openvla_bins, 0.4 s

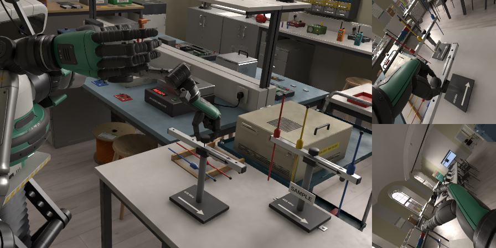R -82 -153 650, 87 -29 40, 48 31 -82, 96, tips 15 -12 123, 21 106 124, 4 106 125, -13 107 122, -28 104 102. L 64 44 1238, -8 90 42, -100 -5 -8, 15, tips 16 -25 124, 16 -65 125, 6 -45 62, -10 -43 56, -22 -41 51. Base. Camera 822, 7 -90 -42

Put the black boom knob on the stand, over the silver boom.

128 128 128 128 128 128 255 128 128 128 128 128 128 128 128 128 128 128 128 128 128 128 127 135 131 128 128 128 1 128 128 128 128 128 128 128 128 128 128 128 128 128 128 128 128 128 128
